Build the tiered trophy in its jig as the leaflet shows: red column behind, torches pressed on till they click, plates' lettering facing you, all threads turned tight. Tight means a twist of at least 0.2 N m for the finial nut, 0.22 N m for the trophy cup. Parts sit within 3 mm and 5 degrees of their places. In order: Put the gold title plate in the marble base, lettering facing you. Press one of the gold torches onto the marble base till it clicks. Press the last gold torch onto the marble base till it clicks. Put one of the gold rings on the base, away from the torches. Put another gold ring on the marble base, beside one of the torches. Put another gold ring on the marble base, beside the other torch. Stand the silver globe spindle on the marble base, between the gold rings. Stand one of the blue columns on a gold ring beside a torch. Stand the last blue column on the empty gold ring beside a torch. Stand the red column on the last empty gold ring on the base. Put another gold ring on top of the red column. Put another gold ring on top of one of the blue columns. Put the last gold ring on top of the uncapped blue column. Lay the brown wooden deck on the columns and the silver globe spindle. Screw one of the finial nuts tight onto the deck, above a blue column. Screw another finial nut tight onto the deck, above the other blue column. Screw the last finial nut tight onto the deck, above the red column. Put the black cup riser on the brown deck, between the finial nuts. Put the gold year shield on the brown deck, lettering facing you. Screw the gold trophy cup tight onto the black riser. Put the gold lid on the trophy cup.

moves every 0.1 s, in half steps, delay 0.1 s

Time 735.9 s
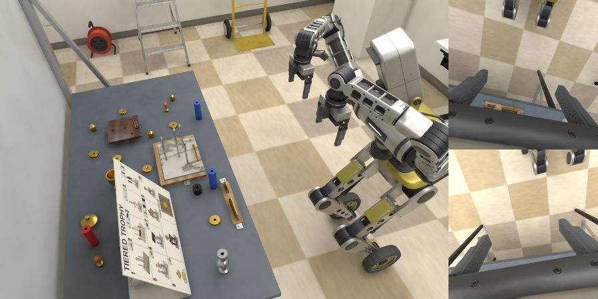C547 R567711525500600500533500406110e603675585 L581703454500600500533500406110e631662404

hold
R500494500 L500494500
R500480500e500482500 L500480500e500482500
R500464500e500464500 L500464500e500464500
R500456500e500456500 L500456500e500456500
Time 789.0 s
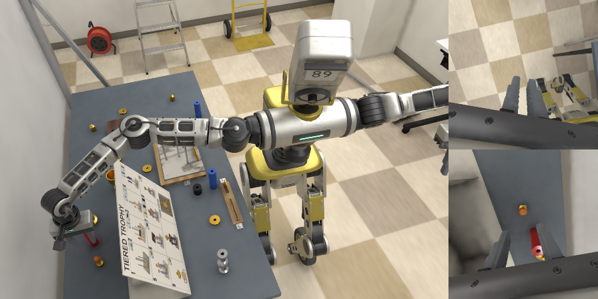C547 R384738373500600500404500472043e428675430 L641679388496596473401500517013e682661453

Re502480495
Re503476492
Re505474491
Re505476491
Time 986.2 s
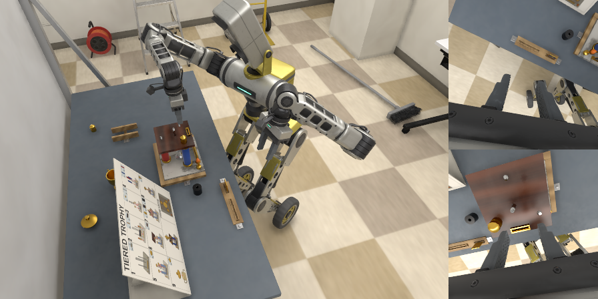C547 R447721499501600499470501595047e421669566 L526707434474595485451500587042e599695433

R482494569503462501500
R482496569500462500500e491522569
R483498570500464500500
R483500570502464499500
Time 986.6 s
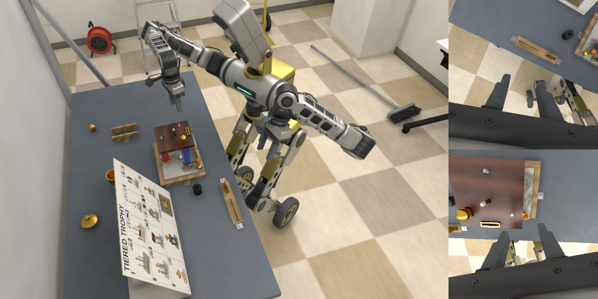C547 R443719516500600499441501581047e418676585 L526707434474595485451500587042e599695433

R482502569502464499500
R482508569500464500500
R482514569500462500500
R482518569502462499500
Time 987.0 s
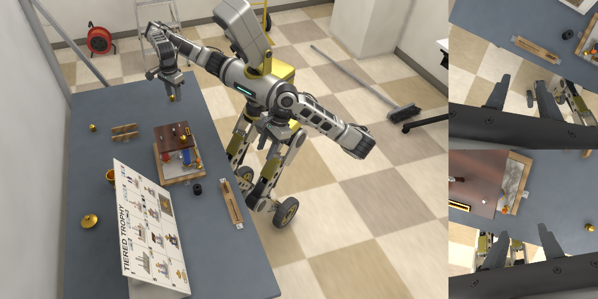C547 R439720529500600499424501564047e418683596 L526707434474595485451500587042e599695433

R480524569503464501500
R480530569501464502500
R483536570500462500500
R483540570502462499500
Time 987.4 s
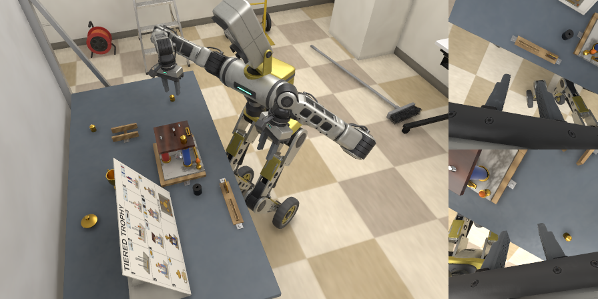C547 R435725545500600500409500540047e420695611 L526707434474595485451500587042e599695433

R482542569502462499500
R482546569500462500500
R482548569501462502500
R483550570501464502500e571558559
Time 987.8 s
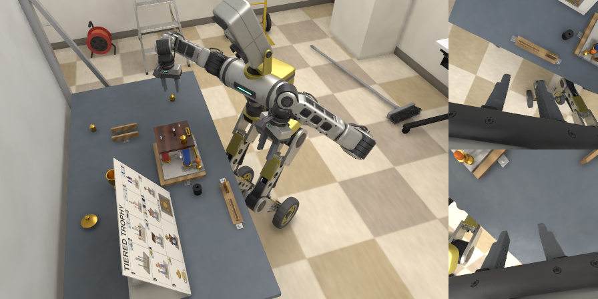C547 R431735560501600500401501513047e429711625 L526707434474595485451500587042e599695433

R483550570500464500500e585542561
R483550570500462500500e590526554
R482550569501462502500e596506552
R482550569501462502500e593490542
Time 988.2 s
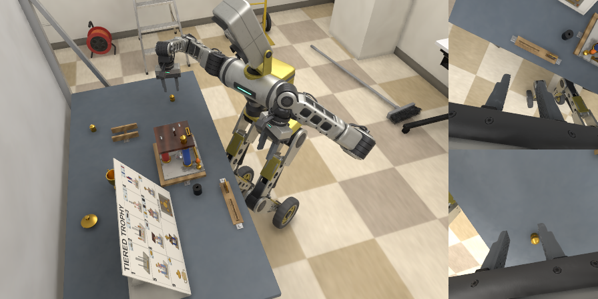C547 R428746576501600499401500485047e447721638 L526707434474595485451500587042e599695433

R482550569500462500500e591474536
R481550567500462500500e583460529
R485548556501470502500e561458515
R490544540501478502500
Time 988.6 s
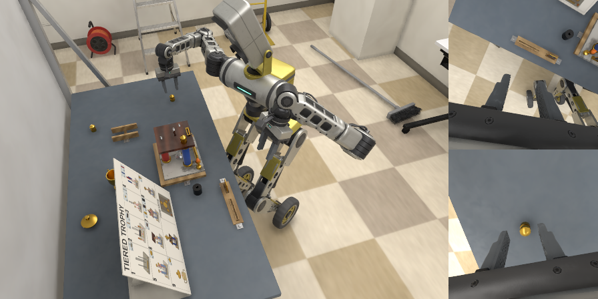C547 R423759592500600500411500455047e470714647 L526707434474595485451500587042e599695433

R494536520501488502500
R497524508500496500500
R501510502500498500500
hold
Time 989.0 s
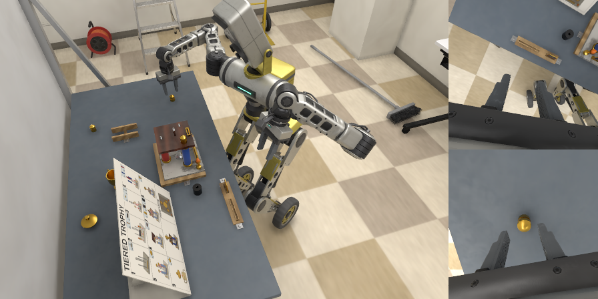C547 R422765596500600500414500449047e473713648 L526707434474595485451500587042e599695433

hold
R499500498
R499504498
R499518498
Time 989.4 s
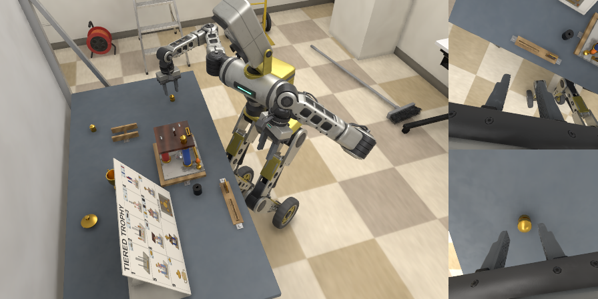C547 R422766596500600500415500448047e473713648 L526707434474595485451500587042e599695433

R497532499
R497542499
R499542498e495508498
R500532500
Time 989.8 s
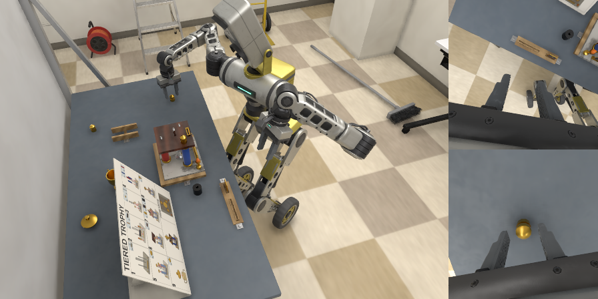C547 R422772596500600500415500448047e472712648 L526707434474595485451500587042e599695433

R500520500
hold
R500502500
hold
